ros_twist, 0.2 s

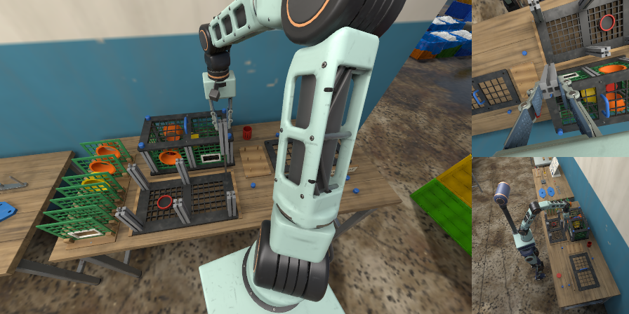R 515 -28 370, 0 -1 -100, 18 98 -1, 31. Base. Head -20 50. Camera -8 109 817, 60 -22 -77, -34 -94 0

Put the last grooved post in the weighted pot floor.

twist: {linear: {x: 0.002, y: 0.003, z: -0.070}, angular: {x: 0.00, y: 0.00, z: 0.00}}
gripper: {position: 0.017}
cmd_vel: {linear: {x: 0.000, y: 0.000}, angular: {z: 0.00}}
head: {pan: 0.00, tilt: 0.00}
